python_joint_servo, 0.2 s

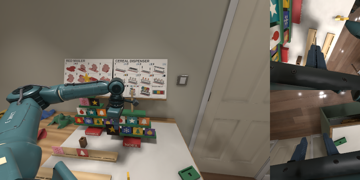R joints 123 85 -108 132 100 -90 17, 337 -313 257, 15 10 -98, -51 86 1, 42. L joints 116 69 -103 120 102 -99 165, 366 308 262, -3 7 -100, -91 -42 0, 1. Torso joints 412. Base. Head 31 20. Camera 109 48 581, 81 48 -34, 52 -86 0
right.servo_j([2.154, 1.487, -1.881, 2.301, 1.742, -1.564, 0.290])
right.gripper.move(0.042)
left.servo_j([2.020, 1.206, -1.803, 2.095, 1.785, -1.729, 2.885])
left.gripper.move(0.001)
torso.move(0.412)
base.move(0.000, 0.000, 0.000)
head.move(0.541, 0.350)

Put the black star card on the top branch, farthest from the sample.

right.servo_j([2.153, 1.488, -1.882, 2.301, 1.741, -1.562, 0.289])
left.servo_j([2.030, 1.030, -1.794, 1.939, 1.827, -1.712, 2.899])
left.gripper.move(0.000)
torso.move(0.413)
head.move(0.539, 0.350)
